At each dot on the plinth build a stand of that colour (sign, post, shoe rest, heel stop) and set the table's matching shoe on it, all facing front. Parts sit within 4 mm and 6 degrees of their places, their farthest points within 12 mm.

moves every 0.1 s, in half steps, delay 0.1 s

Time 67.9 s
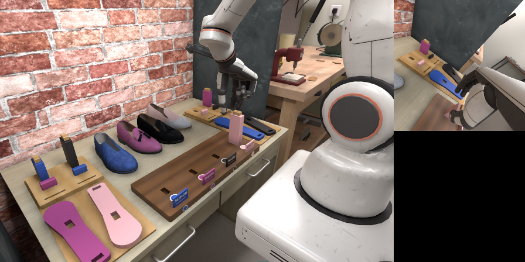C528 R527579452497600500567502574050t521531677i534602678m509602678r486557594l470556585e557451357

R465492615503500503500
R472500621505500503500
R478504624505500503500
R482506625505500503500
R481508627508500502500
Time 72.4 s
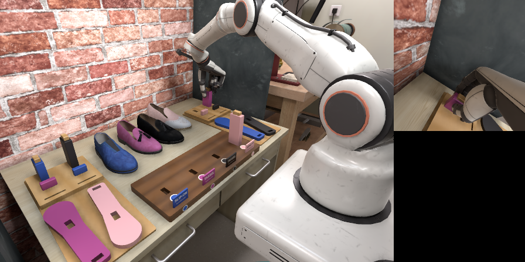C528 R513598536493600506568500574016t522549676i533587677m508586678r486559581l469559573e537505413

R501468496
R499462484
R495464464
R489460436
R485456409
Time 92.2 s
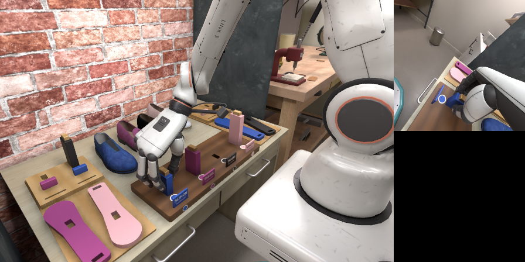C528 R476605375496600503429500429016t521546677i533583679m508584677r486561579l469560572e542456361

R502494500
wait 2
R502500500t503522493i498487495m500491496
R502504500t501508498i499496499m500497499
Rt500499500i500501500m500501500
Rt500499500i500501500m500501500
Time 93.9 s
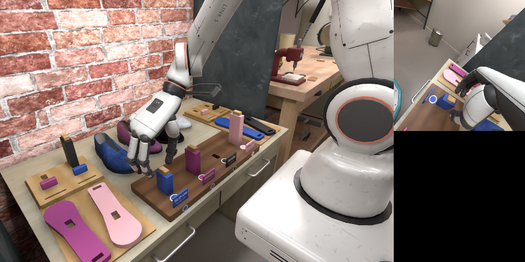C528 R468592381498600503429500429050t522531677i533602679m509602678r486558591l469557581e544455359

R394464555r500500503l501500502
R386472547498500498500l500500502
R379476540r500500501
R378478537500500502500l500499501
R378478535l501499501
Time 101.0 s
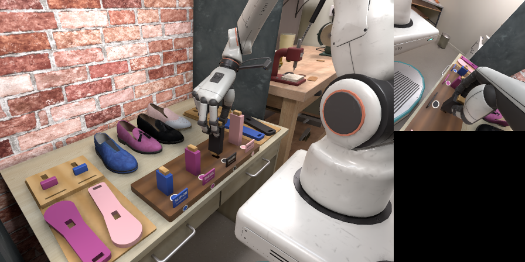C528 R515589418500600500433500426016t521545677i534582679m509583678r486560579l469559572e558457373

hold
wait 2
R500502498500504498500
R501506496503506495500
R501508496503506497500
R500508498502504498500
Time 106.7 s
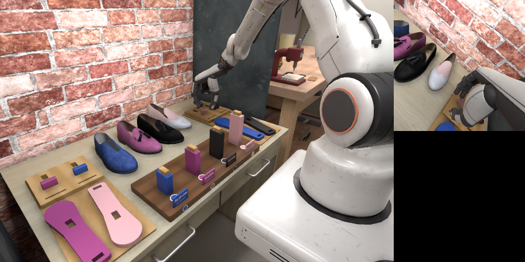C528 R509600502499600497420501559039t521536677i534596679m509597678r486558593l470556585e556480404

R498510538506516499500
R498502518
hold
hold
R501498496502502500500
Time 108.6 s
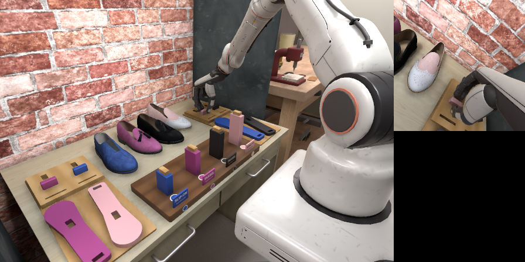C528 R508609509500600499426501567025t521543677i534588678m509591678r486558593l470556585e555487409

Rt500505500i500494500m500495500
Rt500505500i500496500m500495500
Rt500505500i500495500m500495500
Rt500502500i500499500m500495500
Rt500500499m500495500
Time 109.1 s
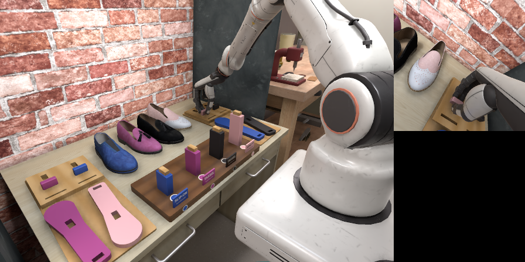C528 R508610509499600499426500567013t521549677i534582679m509583678r486558593l470556585e555487409

Rt500507498i499496499m500498499
Rt501518495i498490497m499495497r500500497l500500497
Rt503528491i497486495m499490495r500500496l500500496
Rt503529489i497484494m499487493r500500496l501500496
Rm499486493r500500496l501501496
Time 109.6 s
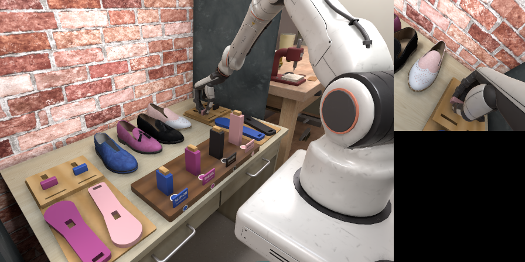C528 R508610509499600499426500567009t521551676i534581679m509583678r486558590l470556581e555487409

Rr499500496l501501496
R500494498r499501496
R500482498r500501496l500501497
R499470496
R491466484500502498500r500501496l500501497
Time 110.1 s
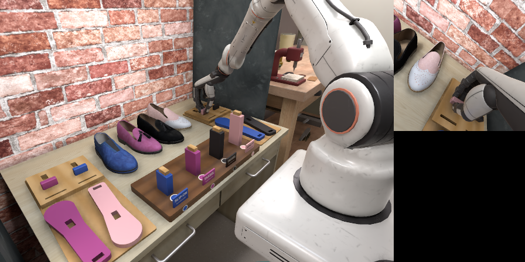C528 R508607509499600499426500567009t521552676i534581679m509582678r486558584l470558576e555485408

R476470466499502496500
R456474439498502491500r499501497l500501497
R440474416496504489500
R431474401496504489500i497484494r499502498l500501499
R428476397496504489500
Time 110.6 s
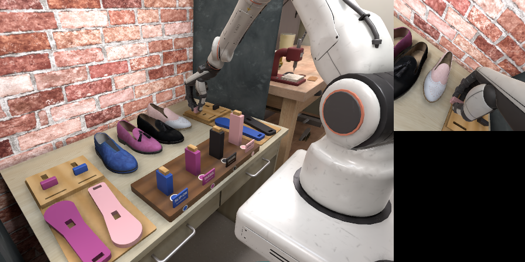C528 R496600492506600497428507570009t521552676i534581679m509582678r486559580l469559572e548474396

R426480394496502491500
R426482396497502493500
R428484397497502495500
R427486399497504495500
R427488399
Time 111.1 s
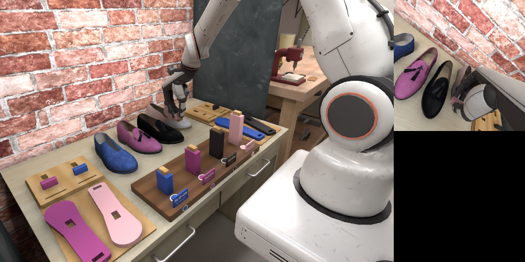C528 R476596464513599495432512572009t521552676i534581679m509582678r485560579l469559572e541465380

R428490397498502500500
R430492395498502502500
R432494398498504502500
R430496395499504504500
R432500396501502506500
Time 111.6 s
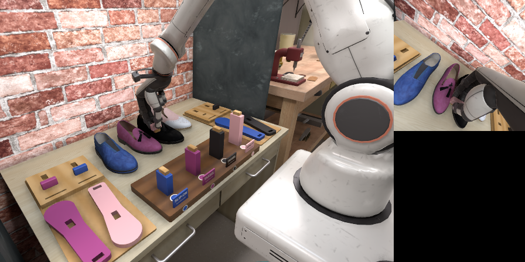C528 R457594436512599495434512574009t521552676i534581679m509582678r485560579l469559572e535461367

R436502396501502506500
R440506397500502508500
R442510396500502508500t504527490i496483493
R444512396502502509500
R445518394502504509500
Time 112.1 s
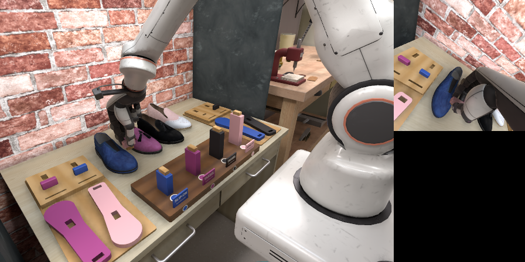C528 R439596409505600498434505575009t521551676i534581678m509582678r485560579l469559572e530460356

R447522393502504509500
R454526400501502506500
R462530408501502506500
R474528429
R484520452
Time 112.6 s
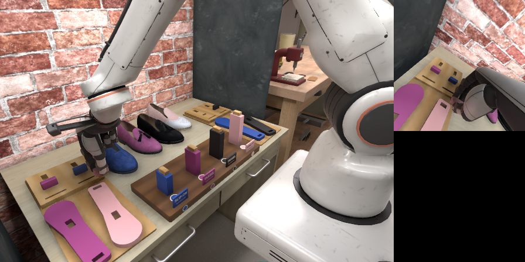C528 R426604383500600501436499577009t521551676i534581678m509582678r485560579l469559572e520464347

R492510478
hold
R504498501
hold
hold
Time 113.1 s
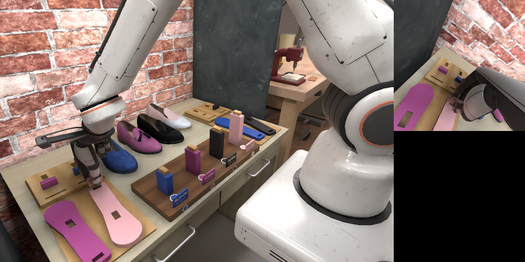C528 R425605380499600500436500577009t521551676i534581678m509582678r485560579l469559572e519465346

hold
R503498503
hold
R503496503
R504496501
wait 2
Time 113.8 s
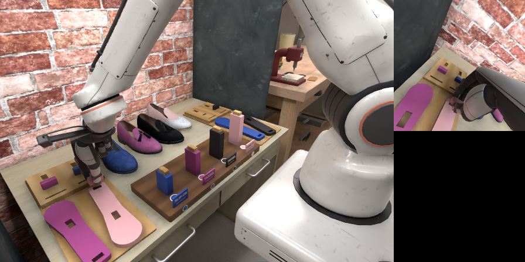C528 R425605380499600500436500577009t521551676i534581678m509582678r485560579l469559572e519465346

R502500500500502502500
R500506500502506502500
R502508500502508502500
R502508500
R502508500500502502500
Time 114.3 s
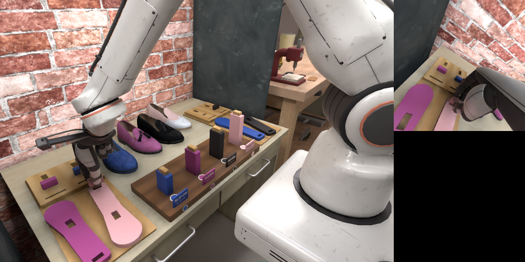C528 R425607380498600500439499579009t521551676i534581678m509582678r485560579l469559572e518466346

R502510500
R502510500
R504512499
R504514499
R504516499
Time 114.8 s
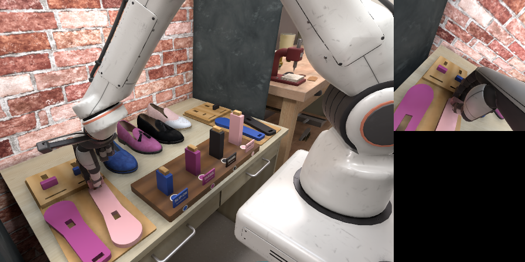C528 R425609380497600500440498580009t521551676i534580678m509582677r485560579l469559572e516467346

R504520501
R506522499
R504516499
R506520499
R506524499
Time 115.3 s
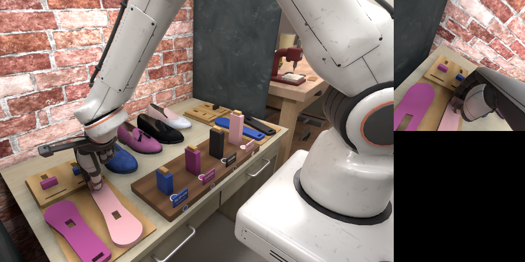C528 R424611380497600500440498580009t521550677i534580678m509581676r485560579l469559572e515468346

R506524499
R506528499500500498500t503530489i497486495m499488495
R506532499
R508536500
R508542502
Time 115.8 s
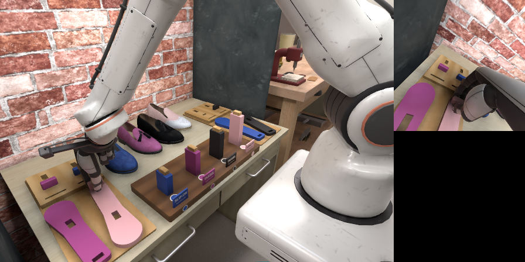C528 R424612380496600500440498580009t521551676i533580678m509581677r485560579l469559572e514469346

R500500502500500500500
hold
hold
hold
hold
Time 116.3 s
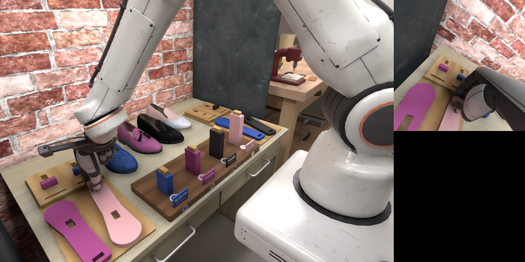C528 R424611380497600499440499580009t521551676i534581678m509582677r485560579l469559572e515468346

hold
R502492500
R502486500
R502486500
hold
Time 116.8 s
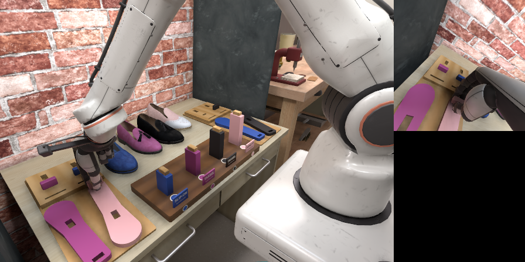C528 R424610380497600500440498580009t521551676i534581678m509582677r485560579l469559572e516468346

hold
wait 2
R502496498
R500496498
hold
hold
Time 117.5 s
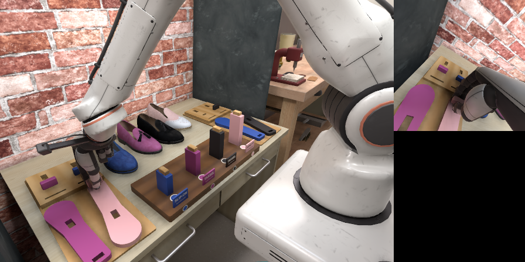C528 R424610380497600500440498580009t521551676i534581678m509582677r485560579l469559572e516468346

hold
Rt502515495i499492497m500493497
Rt500501500i500499500m500499500
Rt500499500i500501500m500501500
Rt500499500i500502500m500502500
Rt500499500i500502500m500502500
Rt500498500i500503500m500503500
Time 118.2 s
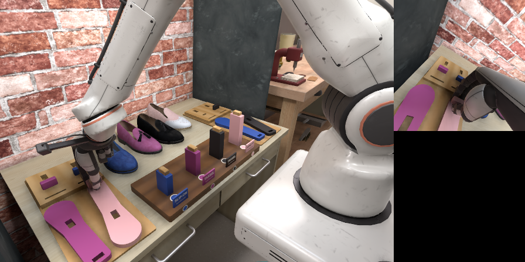C528 R424610380497600500440498580014t520548677i534583678m509584678r485560579l469559572e516468346

Rt500495500i500506500m500505500r500500504l501498503
Rt501496500m500503500r500498505l501497505
Rt501498500r500498510l501497508
Rr500498507l500499505
Rr500500505l500500504
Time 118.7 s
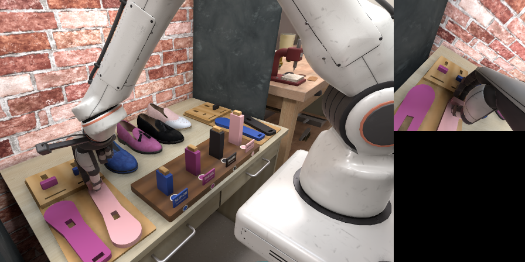C528 R424610380497600500440498580023t521544677i534589678m509588678r486558588l469556579e516468346

Rr500500503l501500502
R502496500500498498500r500500503l501499503
R502492500501496494500l501500502
R502488502502494492500r500499502l501500502
R500488500504492491500
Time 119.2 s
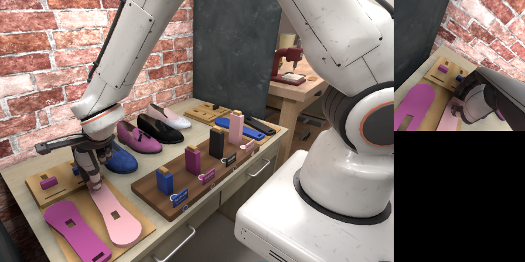C528 R424609380500600500438500579023t521544677i534589678m509588678r486558593l469556583e516467346

R502490500504492493500
R502496500501496496500
hold
R502498500
hold
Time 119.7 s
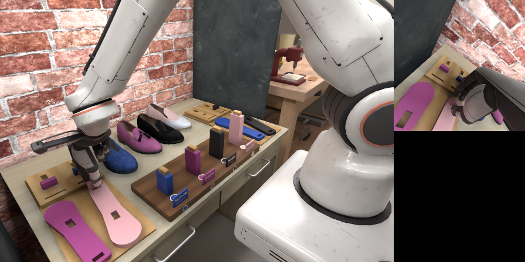C528 R424608381504600502435501576023t521544677i534589678m509588678r486557594l470556584e516467346

Rt500506499i500493499m500495500
hold
Rt500505500i500494500m500495500
Rt500500501i500496500m500495500
Rt500498500i499501500m500495500
Rt501505498i499497499m500498499
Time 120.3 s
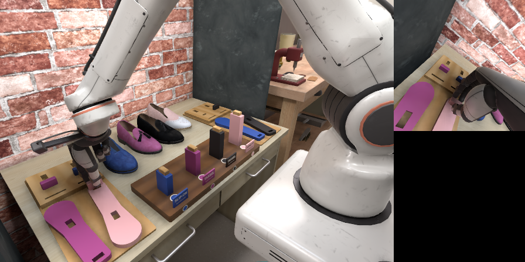C528 R424608381504600502435501576013t521548677i534582678m509582678r486557594l470556584e516467346

Rt502518494i498493497m500496497r500501497l500500497
Rt503528491i498487496m499491495r500500496l501500496
Rt503528490i498487495m499489494r500500496
Ri498486495m499488494r500500496l501501496
Rr500500496
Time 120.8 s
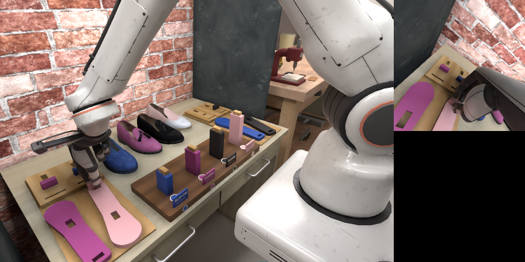C528 R424608380504600502435501576009t522551676i534581678m509581677r486557589l470556580e516467346

Ri497486495r500501496l501501497
Rr500501496l500501497
R502502500500500502500
R503508503497500505500r500501496l500501497
R507514504494500507500
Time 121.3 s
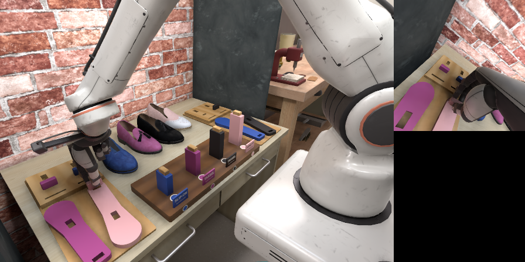C528 R424608381503600501435501576009t521551676i533581678m509581677r486558584l470558575e516467346

R507522504494500507500r499501497l500501497
R507528504494502507500
R507524504494502509500r499502498l500501499
R510526502494500509500
R510526502496500507500
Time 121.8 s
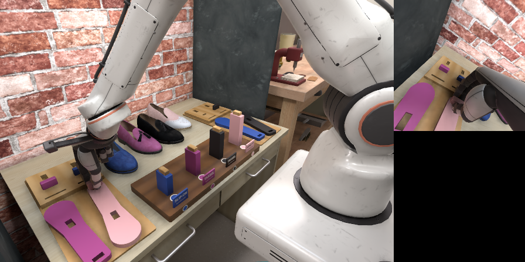C528 R424612381495600496435500576009t522551676i533581678m509581677r485560580l469559572e516468348

R510526502497500505500
hold
hold
hold
R504512499
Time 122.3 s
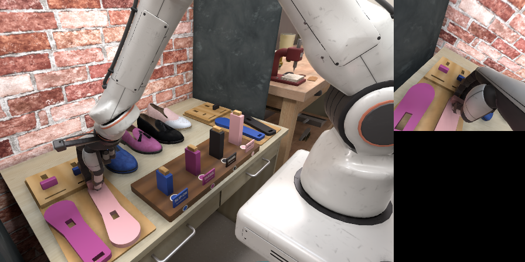C528 R424612382491599495435498576009t522551676i533581678m509580676r485560580l469559572e516468349

R502500498500500500500
R502498498500500502500
hold
R502498500
hold
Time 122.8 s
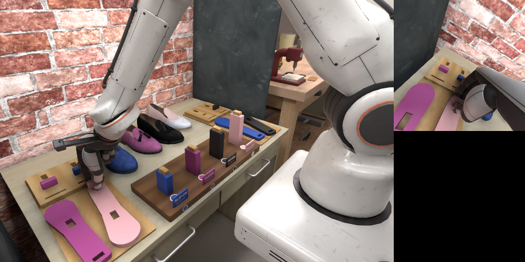C528 R424612382491599495435498576009t522550676i533581678m509581676r485560580l469559572e517467349

Rt502521493i498490496m500491496
Rt501507498i499497499m500497499
Rt500499500i500501500m500501500
Rt500499500i500501500
Rt500499500i500502500m500502500
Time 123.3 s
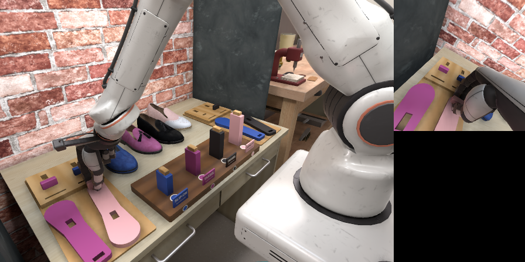C528 R424611382491599494435498576013t522548676i533583678m509582676r485560580l469559572e517467349

Rt500498500i500502500m500503500
Rt500497500i500504500m500504500
Rt500496500i500503500
Rm500501500
Rr501500500l499500500
Rt500498500
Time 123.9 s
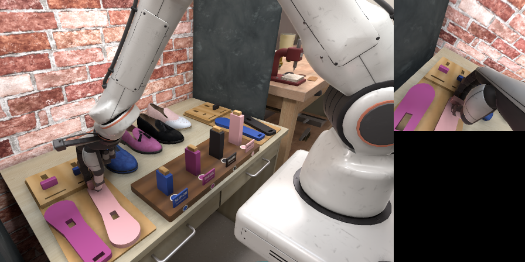C528 R424612382491599494435498576020t522545676i533587678m509586676r486560580l468559572e517467349

hold
hold
R498492500505500495500r499500500l501500500
R497488497510500490500
R497486493511500488500t500501500i500501500m500501501r499499502l502498503
R501488494509502488500r500498506l502497504
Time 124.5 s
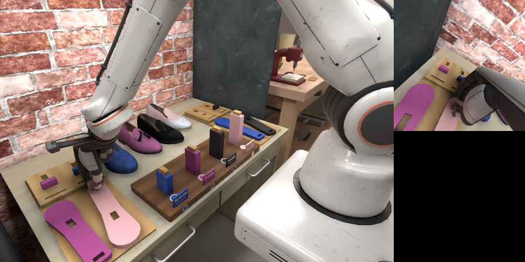C528 R423610381497600500435498576021t522543676i533587678m509586677r486560580l468559573e516468347

R503492497506500491500i500502500m500502501r500499505l502496505
Rr500499509l501499506
Rr500499507l501499505
Rm500501500r500499506
Rt500501500i500498500m500498500r500500504l500500504
